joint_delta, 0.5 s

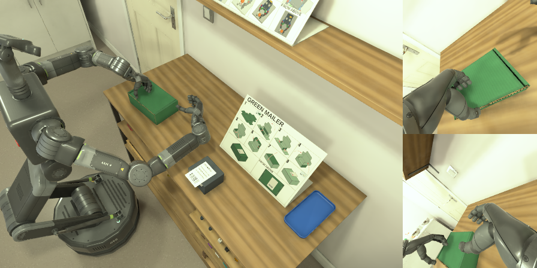R joints 53 38 -25 61 123 -68 10, 602 -223 1001, -22 97 -14, 98 22 0, 63, tips 15 8 125, 21 86 125, 4 85 125, -12 85 122, -28 88 109. L joints 83 17 -73 99 51 -104 84, 497 15 943, -13 -2 -99, -97 -20 14, 63, tips 15 -8 124, 21 -86 125, 4 -86 126, -13 -86 122, -27 -88 109. Torso joints 253. Base. Camera 98 -1038 1932, 38 51 -78, 80 -60 0

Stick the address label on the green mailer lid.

R469519505576481555507500t500500500i500500500m501500500r500500500l500500500 L528542487530536511505501t500500500i500501500m500500500r500500500l500500500 T499 B500500500
